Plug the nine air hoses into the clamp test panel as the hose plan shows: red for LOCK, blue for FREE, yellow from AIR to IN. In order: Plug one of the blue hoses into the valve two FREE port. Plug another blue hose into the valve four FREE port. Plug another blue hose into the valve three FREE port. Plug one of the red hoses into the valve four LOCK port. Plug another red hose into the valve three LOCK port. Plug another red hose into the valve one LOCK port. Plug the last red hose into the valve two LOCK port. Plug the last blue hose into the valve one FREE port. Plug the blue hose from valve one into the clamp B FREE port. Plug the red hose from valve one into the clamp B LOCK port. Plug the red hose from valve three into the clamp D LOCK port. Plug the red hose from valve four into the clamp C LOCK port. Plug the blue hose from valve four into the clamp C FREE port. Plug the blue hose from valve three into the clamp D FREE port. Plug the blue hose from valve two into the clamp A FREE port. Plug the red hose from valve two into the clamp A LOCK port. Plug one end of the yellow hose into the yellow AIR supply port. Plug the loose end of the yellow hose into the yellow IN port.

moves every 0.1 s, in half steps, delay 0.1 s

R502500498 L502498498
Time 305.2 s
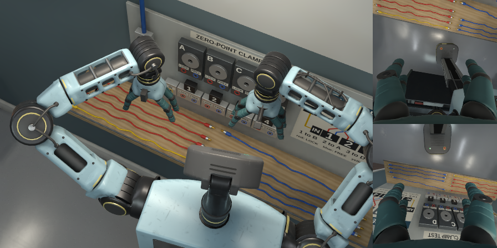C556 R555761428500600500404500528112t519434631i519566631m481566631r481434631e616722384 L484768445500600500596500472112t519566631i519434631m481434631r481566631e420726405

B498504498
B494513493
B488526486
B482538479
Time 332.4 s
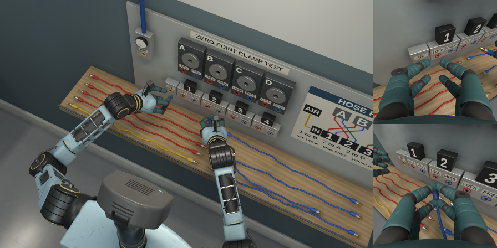C556 R531847483494547588600501506000t519498631i519507633m481510630r481500630e550857368 L491845506566554552562500422017t519516631i519484631m481484631r481517631e398844433

R496508504499552498500t500524484i500462471m500466477r500531475
R496510504499552498500t500521487i500467477m500471482r500526480
R497510504499552498500t500517490i500472482m500476487r500522485
R496510504499552498500t500514493i500477487m500482491r500516490e448484530
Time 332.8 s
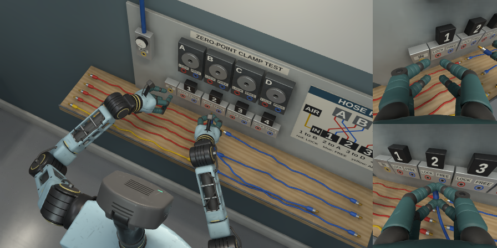C556 R531848484519547586597501478000t519498631i519507633m481510631r481499630e539858371 L490845506566554552562500422017t519516631i519484631m481484631r481517631e398844433

R496510504499552498500t500511495i500482490m500487494r500512493e468474538
R497508504499550498500i500480490m500485494r500513493e482466545
R499506503500542500500t500513494i500479489m500484493r500514492e489466541
R500502500500530500500t500514493i500478488m500483492r500516491
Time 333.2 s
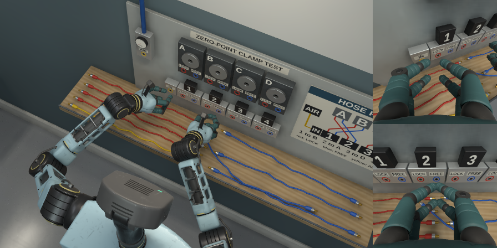C556 R531850485543547577587500451000t519497632i519507633m481510631r481499630e533855376 L490845506566553552562500422017t519516631i519484631m481484631r481517631e398844433

R500502500500518500500t500515492i500477487m500482491r500517490e497480521
Rt500501498i500493497m500498499r500500499
R501498497500504500500t500499499i500496498m500501500r500497500
Rt500499499m500500499r500498500
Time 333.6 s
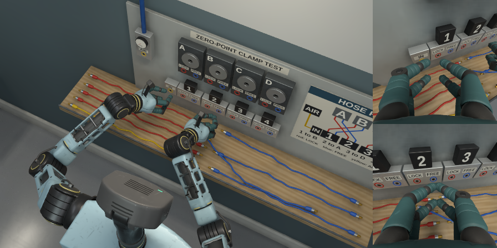C556 R531850485551547572581500442000t519496631i519508633m481510631r481498631e532851380 L490845506566553552562500422017t519516631i519484631m481484631r481517631e398844433

Rt500502498i500493496m500496498r500503498
Rt500503498
hold
Ri500494497
R501500497
R503502496
Ri500495498
R503500496t500502499
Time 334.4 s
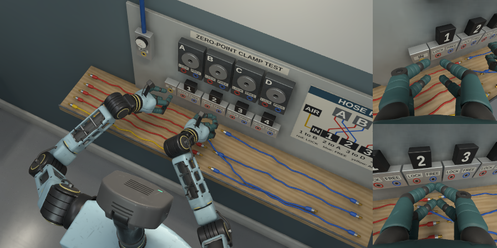C556 R531850485551547572581500442000t519494631i519507631m481510630r481497630e532851380 L490845506566553552562500422017t519516631i519484631m481484631r481517631e398844433

hold
Ri500495497m500496499
hold
Rt500502499i500496498
R504496494500494500500t500497500i500501499m500500499r500498500
R507496487498488501500t500490500i500509500m500505500r500490501
R516494479498478501500t500487500i500512500m500507501r500487501
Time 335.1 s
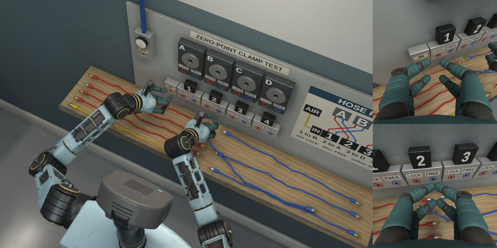C556 R531850485550547572582500443000t519493631i519508631m481510630r481496630e532851380 L490845506566553552562500422017t519516631i519484631m481484631r481517631e398844433

R522492471496470502500
R527488464496464502500t500495500i500506500
R528488462496458502500t500499500i500502500
R529486459496456502500t500501500
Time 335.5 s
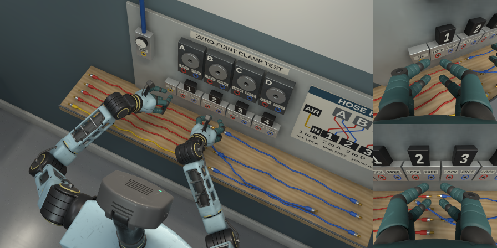C556 R534849481537549579590500457021t519481631i519518631m481516631r481484631e538855375 L491845506567553552562500421017t519516631i519484631m481484631r481517631e398844433

R527486460496456502500i500499500e571512454
R527486460496456502500
R527488460496456502500
R528488462496458502500
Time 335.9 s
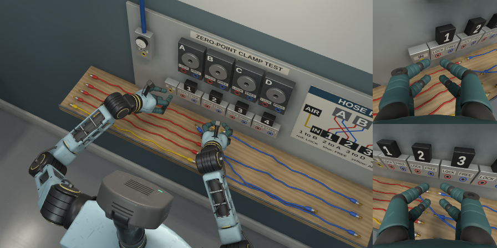C556 R538847475517551584598500481019t519482631i519518631m481517631r481483631e549858367 L490845506567553552562500421017t519516631i519484631m481484631r481517631e398844433

R525488465496462502500t500501501i500499500
R520490472498470501500
R513492480498478501500t500501500
hold
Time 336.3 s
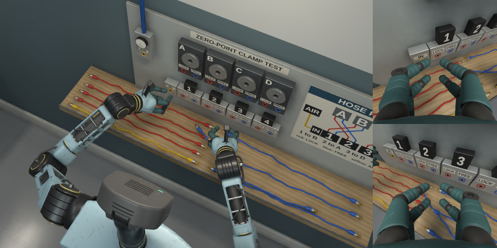C556 R541846470499553585600500501018t519483631i519517631m481517631r481483631e558858361 L491845506567553552562500421017t519516631i519484631m481484631r481517631e398844433

R504496494
hold
hold
R495512498 L496494488
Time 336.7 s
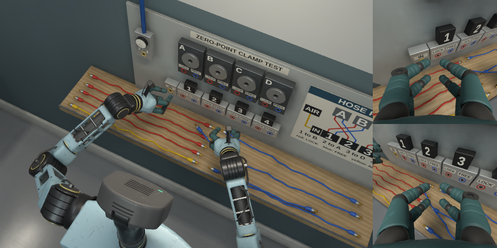C556 R541845469496553585600500505017t519483631i519517631m481517631r481483631e560857360 L491845506566553552562500422017t519516631i519484631m481484631r481517631e398844433

R487526502504498500500 L493488481500502500500
R473554504507496501500 L488484475
R461576506512492501500 L487484473
R452592506512492501500e474528461 L490488480
